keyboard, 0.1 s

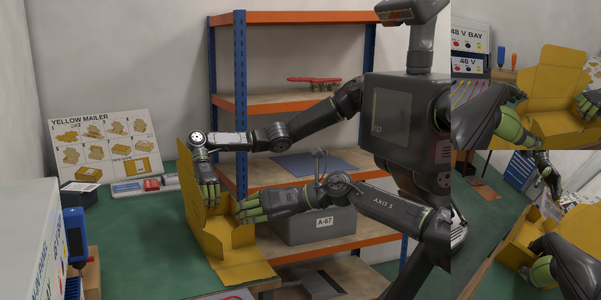R -54 513 1204, 4 99 -13, 31 -14 -94, 4, tips 16 40 123, 22 58 124, 5 58 124, -12 59 121, -27 60 109. L 71 417 947, -44 61 65, 89 23 39, 85, tips 15 -1 126, 21 -99 126, 4 -103 125, -13 -102 121, -28 -101 104. Base. Camera 556, -1 27 96, 100 3 0

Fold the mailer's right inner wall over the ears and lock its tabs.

R> x4 L> d1 f2 w18 k4 j1 thumb 0 -1 0 index 0 3 0 middle 0 1 0 ring 0 2 0 little 0 2 1
